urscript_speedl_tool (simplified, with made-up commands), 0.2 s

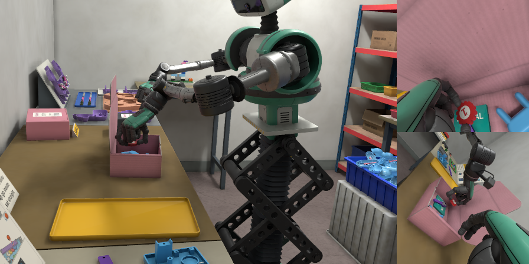R -190 355 1635, -34 89 -32, 1 -34 -94, 50, tips 15 14 124, 24 79 125, 7 80 126, -10 40 66, -21 39 59. L -196 421 1378, 1 100 1, 88 -2 48, 17, tips 17 -24 106, 17 -68 108, 6 -44 67, -10 -42 60, -22 -41 55. Base. Camera 495, 2 25 97, 100 -6 0

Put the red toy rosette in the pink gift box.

right: speedl(in_tool([0.000, 0.000, 0.000, 0.00, 0.00, 0.00]), a=5)
right: rq_move(122)
right: set_thumb([0.000, 0.000, 0.000])
right: set_index([0.000, 0.000, 0.000])
right: set_middle([0.000, 0.000, 0.000])
right: set_ring([0.000, 0.000, 0.000])
right: set_little([0.000, 0.000, 0.000])
left: speedl(in_tool([0.006, 0.003, 0.197, 0.00, 0.00, 0.00]), a=5)
left: rq_move(215)
left: set_thumb([0.000, 0.000, 0.000])
left: set_index([0.000, 0.000, 0.000])
left: set_middle([0.000, 0.000, 0.000])
left: set_ring([0.000, 0.000, 0.000])
left: set_little([0.000, 0.000, 0.000])
set_base([0.000, 0.000, 0.00])
